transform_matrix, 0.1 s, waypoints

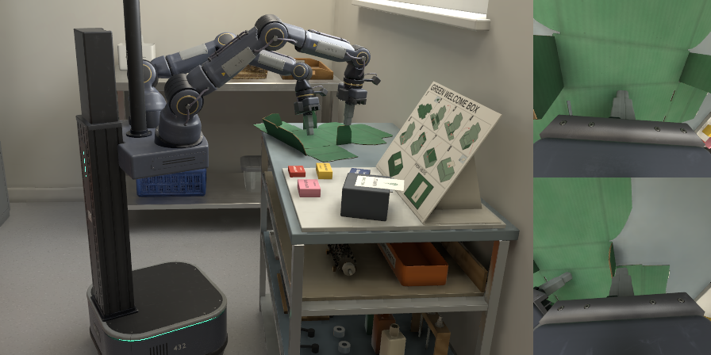R 593 -371 91, -5 6 -100, -6 -100 -6, 0. L 558 -199 17, -2 -34 -94, -5 -94 34, 0. Base. Camera -596 -1858 554, 48 81 -34, 87 -50 2
right matrix: 0.997 -0.062 -0.050 0.593 -0.059 -0.996 0.064 -0.371 -0.054 -0.061 -0.997 0.091; gripper: 0.000
left matrix: 0.999 -0.050 -0.017 0.558 -0.053 -0.938 -0.343 -0.199 0.001 0.344 -0.939 0.017; gripper: 0.000
base: 0.000 0.000 0.000

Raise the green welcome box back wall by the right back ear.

right matrix: 0.982 -0.058 -0.177 0.600 -0.053 -0.998 0.032 -0.358 -0.179 -0.022 -0.984 0.096; gripper: 0.001
left matrix: 0.999 -0.051 -0.020 0.558 -0.055 -0.939 -0.340 -0.199 -0.001 0.341 -0.940 0.012
base: 0.000 0.000 0.001
